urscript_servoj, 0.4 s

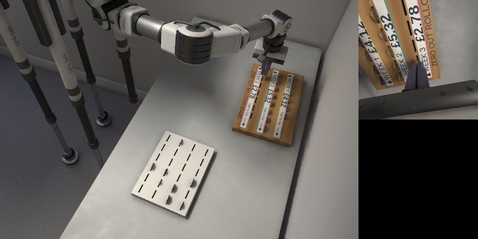R joints 18 102 -105 95 -78 74 153, 721 246 61, 0 1 -100, -98 -18 0, 2. Torso joints 607. Base. Camera 897 -682 978, -30 51 -81, 86 51 0
servoj([0.3162, 1.7888, -1.8406, 1.6500, -1.3652, 1.2851, 2.6682])
rq_move(251)
set_torso([0.607])
set_base([0.000, 0.000, 0.0000])

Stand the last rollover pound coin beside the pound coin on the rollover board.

servoj([0.3099, 1.7625, -1.8682, 1.6464, -1.3926, 1.2589, 2.6727])
rq_move(255)
set_base([0.000, 0.000, -0.0001])
